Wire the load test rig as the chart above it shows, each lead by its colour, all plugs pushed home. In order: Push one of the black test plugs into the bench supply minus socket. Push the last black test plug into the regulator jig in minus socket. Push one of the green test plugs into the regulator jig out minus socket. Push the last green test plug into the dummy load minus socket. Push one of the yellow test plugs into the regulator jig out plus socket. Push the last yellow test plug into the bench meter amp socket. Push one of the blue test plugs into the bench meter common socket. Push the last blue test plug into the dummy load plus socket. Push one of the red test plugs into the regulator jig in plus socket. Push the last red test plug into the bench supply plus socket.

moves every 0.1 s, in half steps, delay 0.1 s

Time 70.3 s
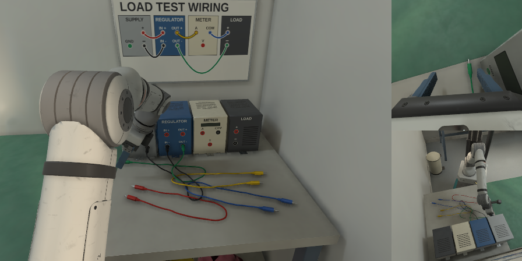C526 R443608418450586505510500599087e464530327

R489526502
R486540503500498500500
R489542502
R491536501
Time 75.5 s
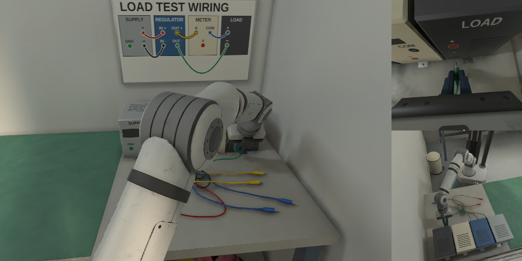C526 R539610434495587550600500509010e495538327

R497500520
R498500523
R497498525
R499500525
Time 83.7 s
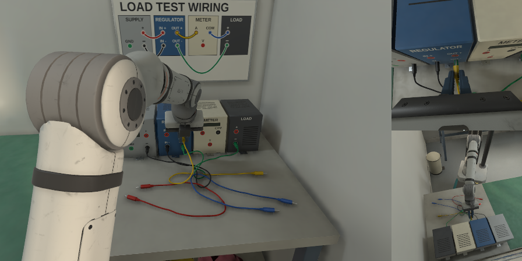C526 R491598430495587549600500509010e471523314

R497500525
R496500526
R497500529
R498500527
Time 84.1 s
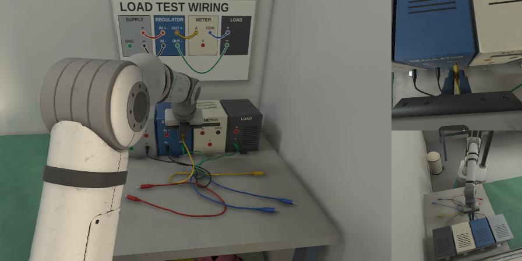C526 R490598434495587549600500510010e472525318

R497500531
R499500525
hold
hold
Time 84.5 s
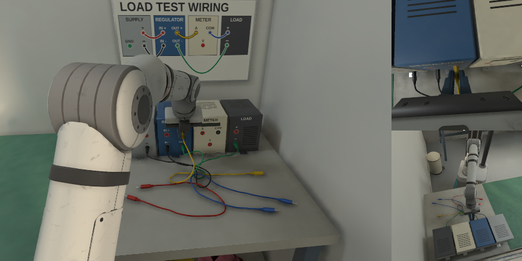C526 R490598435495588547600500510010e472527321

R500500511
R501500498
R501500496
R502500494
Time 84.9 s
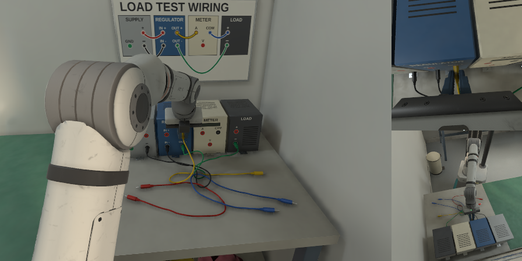C526 R490598435495587549600500510010e472526319

hold
hold
R501500496500500500512
hold
hold
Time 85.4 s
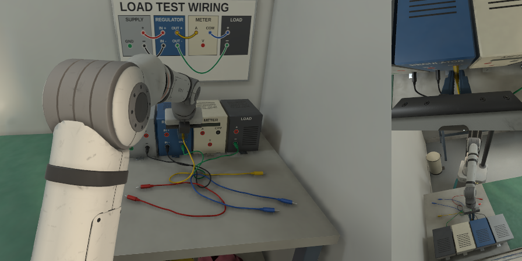C526 R490598435495586550600500510010e472525318

hold
hold
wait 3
R508482486500504500500
R519468473500512500500
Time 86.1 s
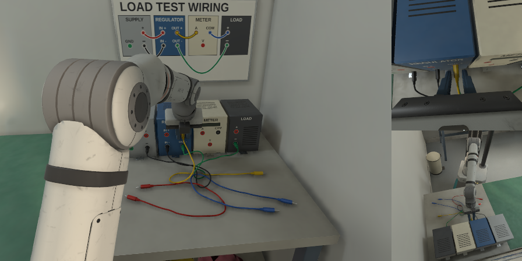C526 R490598435495586550600500510022e472525318

R546464458500534500500
R570476452498556499500
R588494455500570500500
R591506458500576500500
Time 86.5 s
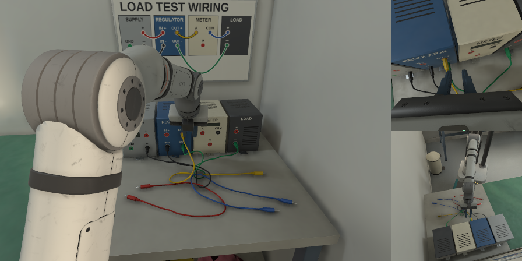C526 R499592428506587550599500488022e471522311

R590518466500580500500
R590522468498582499500
R588526472498582499500
R587528474500582500500
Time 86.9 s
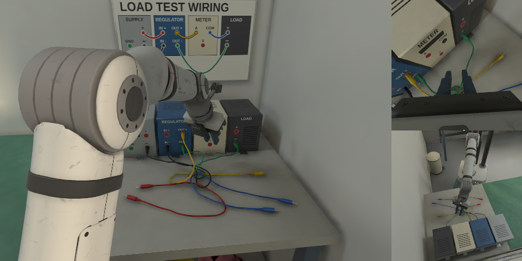C526 R517595420530587539579500439022e473522311

R587532474501580498500
R587534474501578498500
R585536475500572500500
R576534476500564500500
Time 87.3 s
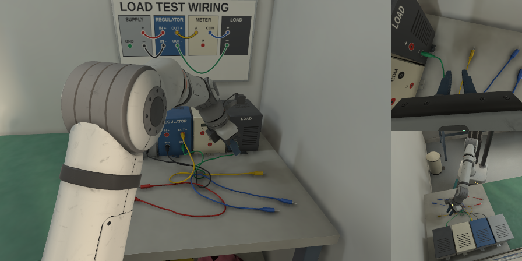C526 R534601415547587517535500406022e477527320

R561532481500550500500
R546526488501536498500
R526516493
R510506497500506500500
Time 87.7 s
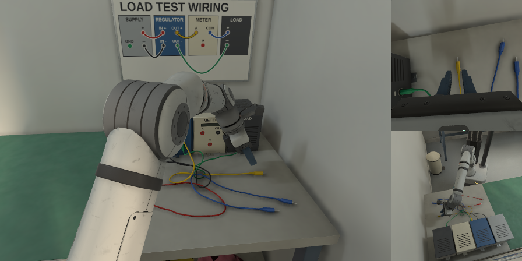C526 R547607411550587500499500400022e484535328

hold
hold
hold
R505514498500498500500
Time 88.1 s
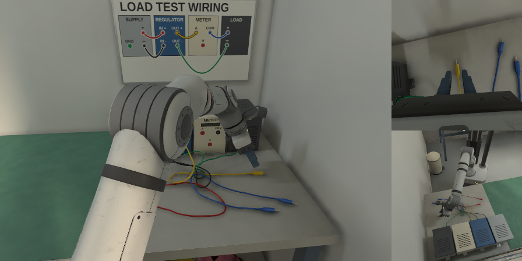C526 R548608410550587498496500400022e485535328

R510530497500496500500
R512544496
R511544498500496500500
R509538499
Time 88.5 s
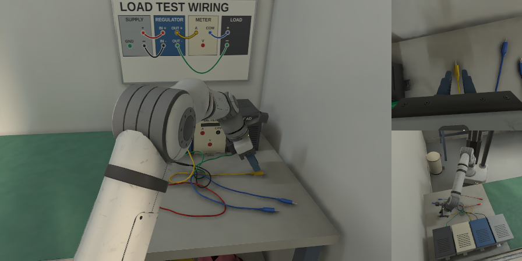C526 R550613410550587499498500400022e486536329

R506528500
hold
R501508498
R501508498500500500478
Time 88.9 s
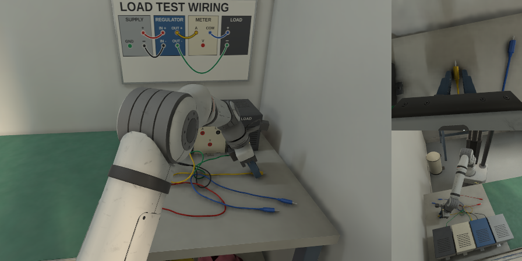C526 R551618410550587500499500400022e487537330

hold
hold
hold
hold
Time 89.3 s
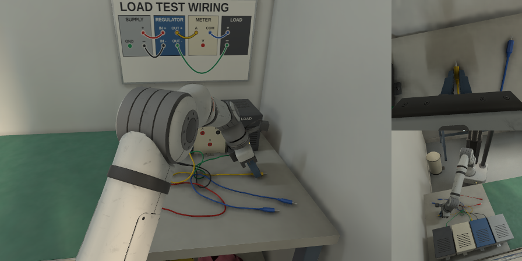C526 R551618409550586499499500400010e486537330

hold
R497488507500496500500
R492466510500488500500
R479440511500466500500
R461432513502444501500
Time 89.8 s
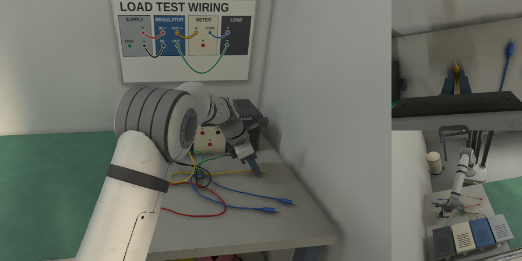C526 R550614411550586502505500400010e486536329

R445440520502430501500
R435452524500424500500
R430466526500420500500
R428474526500420500500
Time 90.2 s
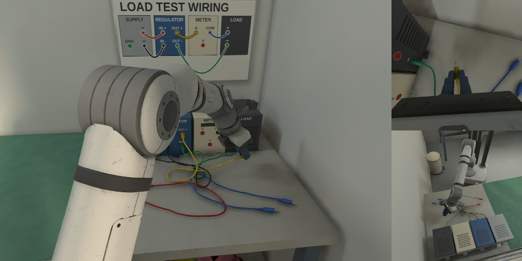C526 R539603415543586526551500414010e480527319

R430480525500420500500
R430484526500420500500
R429488528499420502500
R428490530499424502500
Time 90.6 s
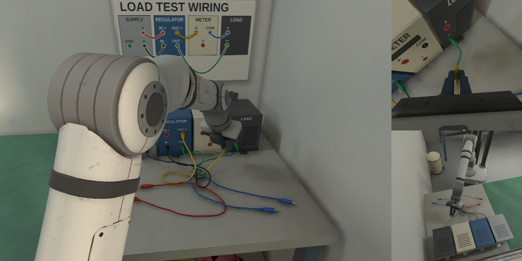C526 R525599420524586545589500454010e477523312

R432492532500430500500
R438494532500440500500
R452498531500452500500
R466498527500466500500
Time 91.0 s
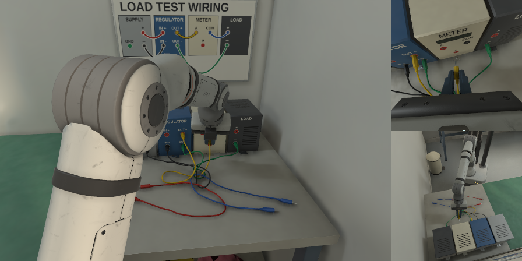C526 R511598426501587550600500498010e478523313

R481500516500482500500
hold
R500500500500498500500
hold
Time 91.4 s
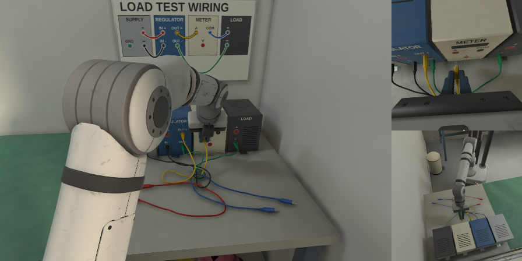C526 R508598429496587550600500509010e478525316

hold
hold
R499500508
R500498517
R498500521
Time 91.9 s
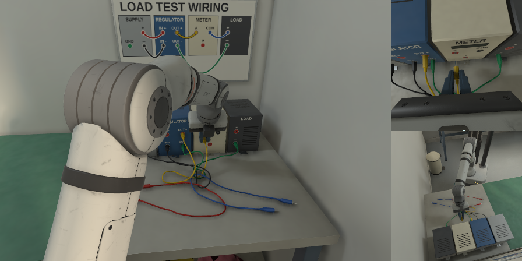C526 R508598430495587550600500510010e478526317

R498498521
R498500523
R499500525
R497500525
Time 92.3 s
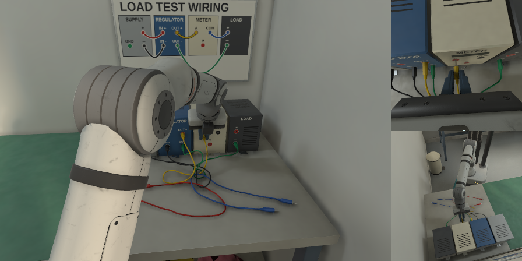C526 R508598434495587550600500510010e479528320

R497500529
R497500529
R497500531
R497500525
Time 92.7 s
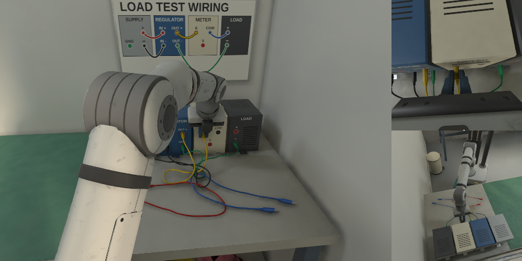C526 R508598437495588548600500510010e480531324

hold
hold
R498500510
R501500498
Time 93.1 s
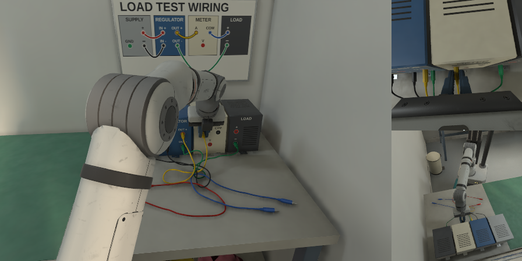C526 R508598437495588547600500510010e480531325

R500500496
hold
hold
R500500496500500500512
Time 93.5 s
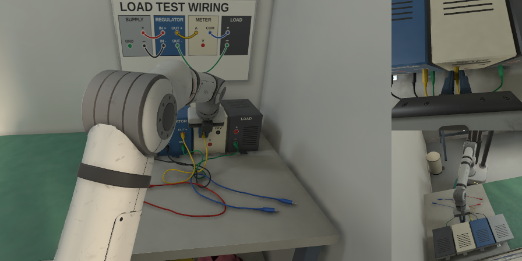C526 R508598437495587550600500510010e479530323

hold
hold
hold
hold
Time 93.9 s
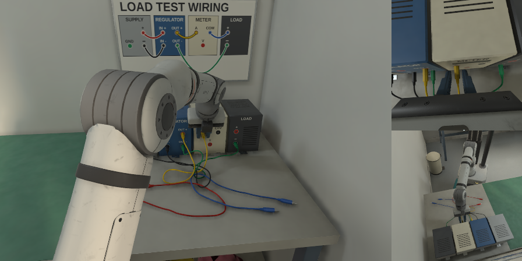C526 R507598437496587550600500510022e479529322

hold
R506482483500504500500
R514468463500512500500
R529462430500534500500
R542474409500558500500
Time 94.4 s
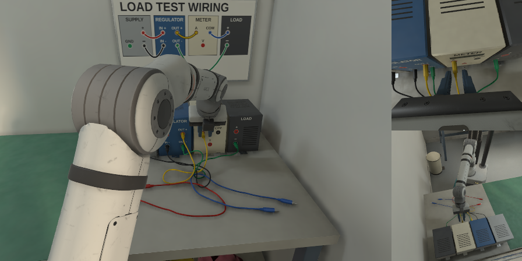C526 R509594432498586550600500504022e479527319

R553490396500574500500
R558504396500580500500
R558518400499584502500
R557522404500586500500
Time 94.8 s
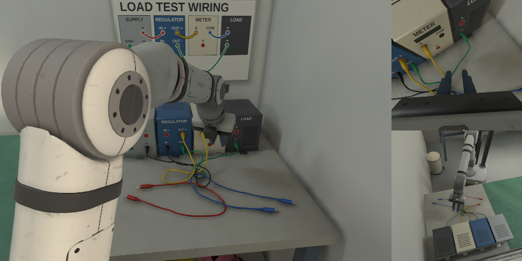C526 R520593412523586545589500455022e474519304

R558526407498586499500
R560528407498586499500
R560532405498586499500
R560534405498584499500
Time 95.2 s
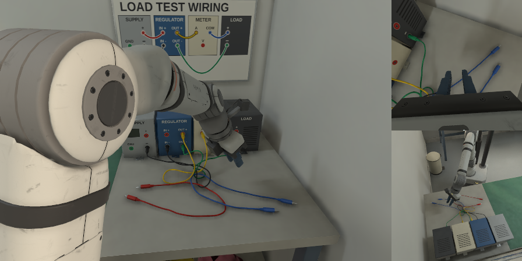C526 R531598393543587525549501413022e472516298

R559536409498578499500
R554536416498568499500
R544534431500552500500
R532530450500536500500
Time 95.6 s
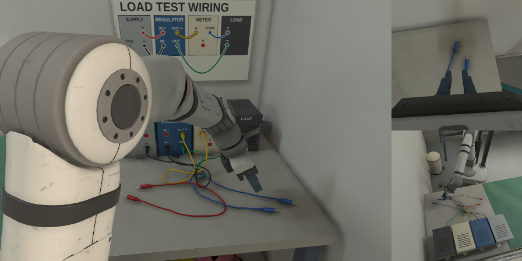C526 R542605375550587500500500400022e475517299

R517518472498520499500
hold
hold
hold
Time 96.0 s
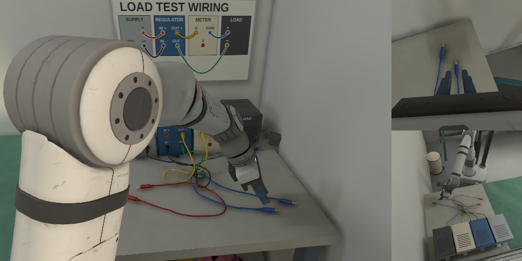C526 R545608370550586494487500401022e477518300

hold
R504516500
R511530500
R513544499
R511544498
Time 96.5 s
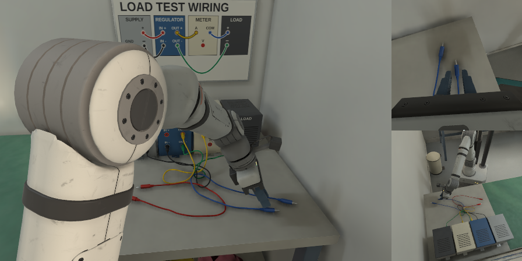C526 R547612370550586493488500401022e478518302

R509538499
R507528498
R503514499
R501508498500500500478
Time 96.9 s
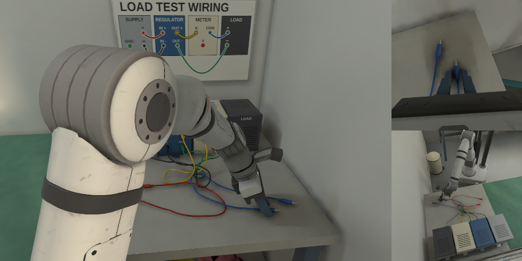C526 R548618370550586494488500401022e480520305

hold
hold
hold
hold
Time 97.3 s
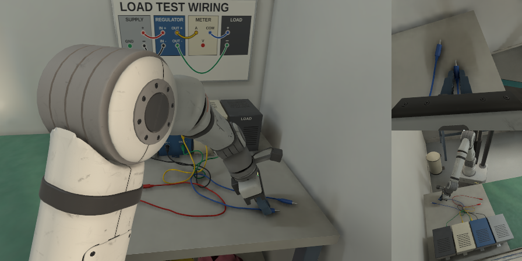C526 R548618370550586494488500401011e480520305

hold
hold
R502508501
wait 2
R499486508501496503500
R495462518501486503500
R483438543500464500500
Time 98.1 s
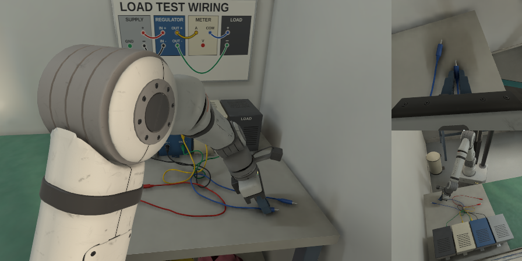C526 R548617371550587495490500401010e480520305

R468434565500440500500
R460446585500424500500
R456460590500418500500
R458470593500416500500
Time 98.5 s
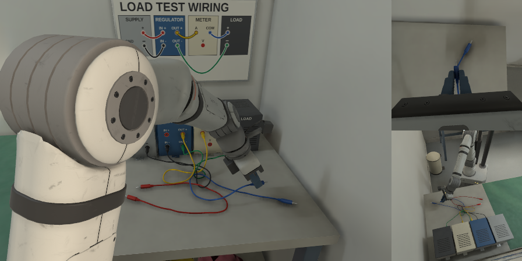C526 R542605384547587515531500405010e476518300

R458476591502416501500
R459482589502414501500
R459486589502414501500
R459488594500416500500
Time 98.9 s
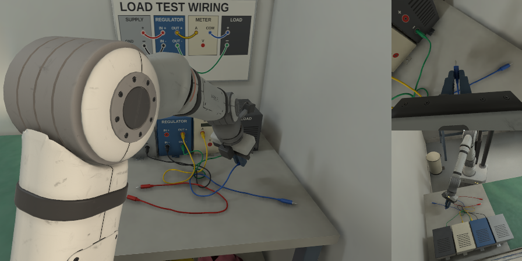C526 R533601403531587539579500438010e476518301

R459488594500418500500
R460492592500424500500
R463492584502434501500
R471496570502450501500
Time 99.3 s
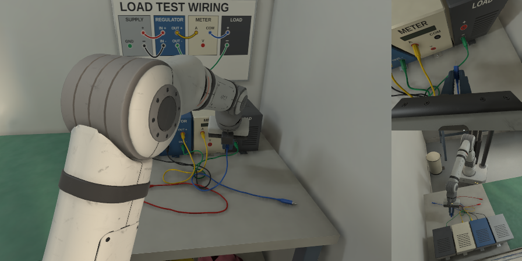C526 R526598421507587549599499488010e481523311

R479496554502464501500
R488498530500480500500
hold
hold
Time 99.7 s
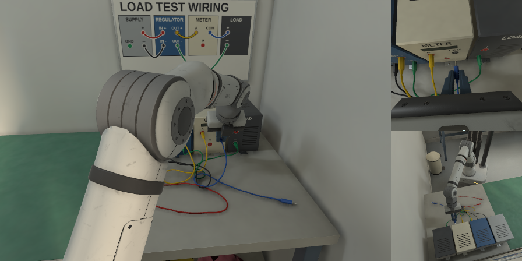C526 R522598431495587550600500510010e485529320

hold
hold
R502500507
R502498516
R502500522
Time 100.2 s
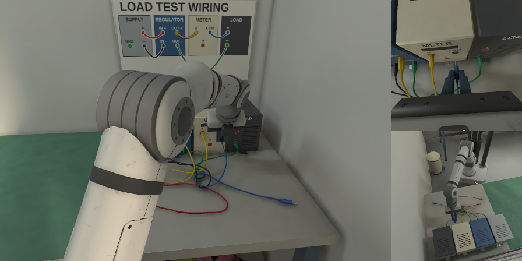C526 R522598431496587550600500510010e485529320

R500500522
R498500523
R497500525
R498498527
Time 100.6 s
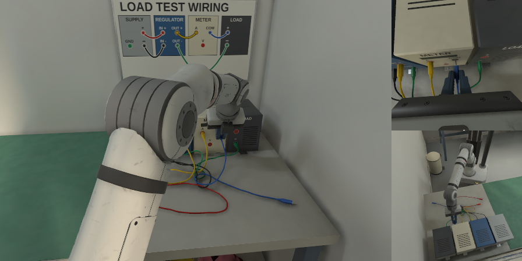C526 R522598435495587549600500510010e486532324

R500500528
R498500527
R499500525
R499500525
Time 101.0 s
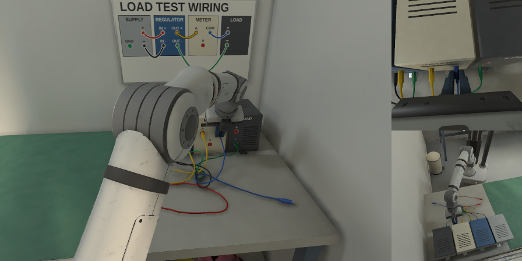C526 R522598438495588548599500510010e486535327

hold
hold
R500500511
R503500499
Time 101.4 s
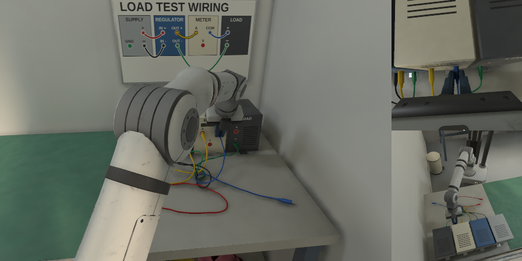C526 R522598438495588547600500510010e487536328

R502500494
hold
hold
R501500496500500500512
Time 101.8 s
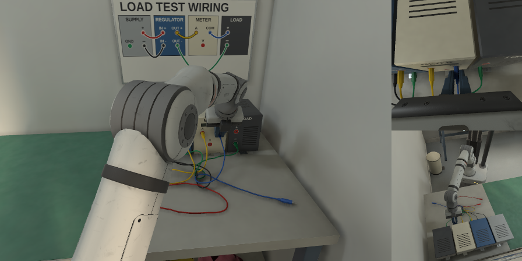C526 R522598438495586550600500510010e486534326

hold
hold
R501498496
hold
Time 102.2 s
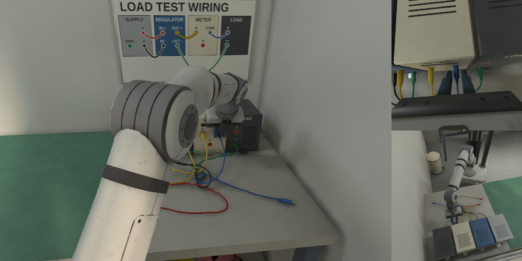C526 R522598438495586550600500510022e486534326

hold
R500500500
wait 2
R504484484500506500500
R511468466500514500500
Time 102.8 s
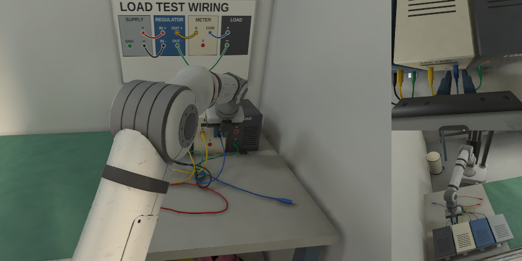C526 R522598438495586550600500510022e486534325

R525462441500534500500
R540474425500556500500
R549490418500572500500
R551500417500578500500
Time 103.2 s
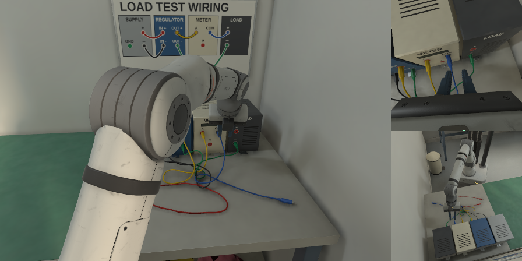C526 R526592428506587550599500488022e483527316

R549512423500582500500
R550516427500582500500
R549518429498582499500
R550522431497582501500
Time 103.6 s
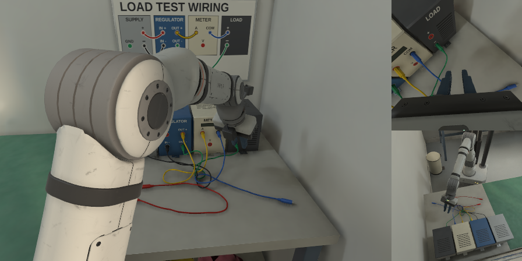C526 R536594412531586540578500437022e479521308

R550524431500582500500
R550528431500582500500
R551528430498582499500
R551530430498582499500
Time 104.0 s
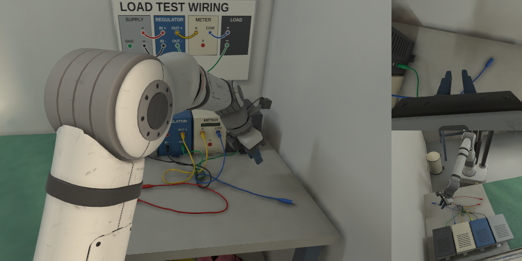C526 R546598398547587517533500405022e480522308

R550532431500574500500
R546530436500564500500
R537530448500550500500
R528528461498538499500
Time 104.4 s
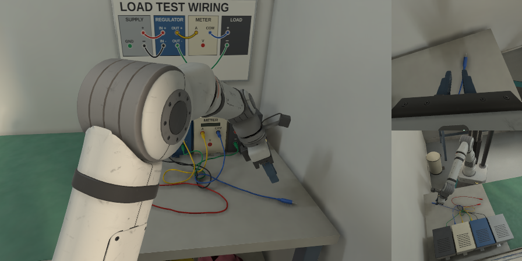C526 R556604384549587491482500402022e485525313

R517516479500522500500
hold
hold
hold
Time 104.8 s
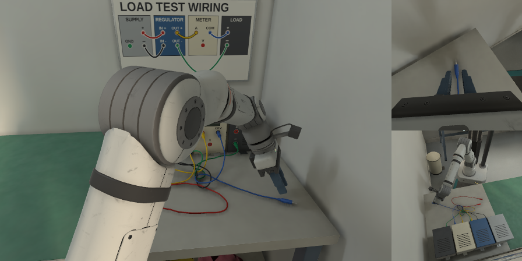C526 R560608379546587482464500407022e488527314

hold
R503516499
R507532498
R512544496
R512544496
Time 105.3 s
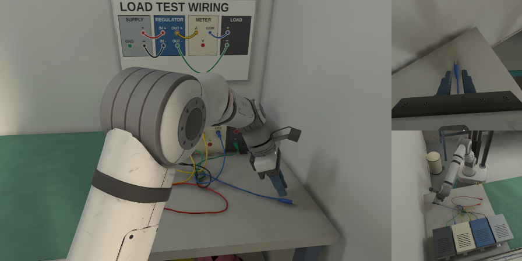C526 R561611379547587482464500407022e488528315

R508538497
R504528500
R501514498
R501508498
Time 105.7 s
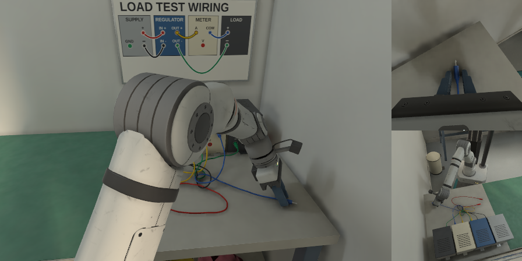C526 R563618378547587482464500407022e490529317

R501508498500502500478
hold
hold
hold
